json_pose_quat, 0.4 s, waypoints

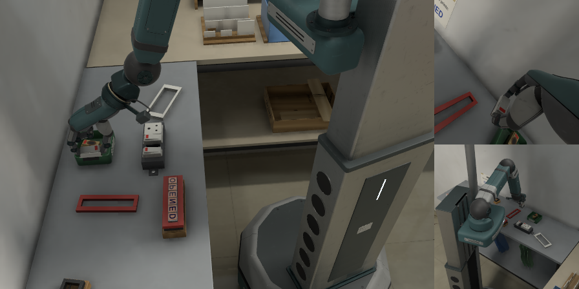R 123 638 124, 3 19 -98, 11 97 19, 25, tips 15 18 124, 15 73 125, 6 45 63. Base. Camera -586 604 779, 65 -26 -71, -39 -92 -2
{"arm": {"position": [0.123, 0.638, 0.124], "rotation": [0.008, 0.058, 0.994, 0.098], "gripper": 0.025, "thumb": [0.015, 0.018, 0.124], "index": [0.015, 0.073, 0.125], "middle": [0.006, 0.045, 0.063]}, "base": [0.000, 0.000, 0.000]}

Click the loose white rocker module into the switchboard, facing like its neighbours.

{"arm": {"position": [0.128, 0.611, 0.123], "rotation": [0.151, -0.174, 0.972, -0.047], "gripper": 0.010, "thumb": [0.016, 0.032, 0.122], "index": [0.017, 0.060, 0.123]}}
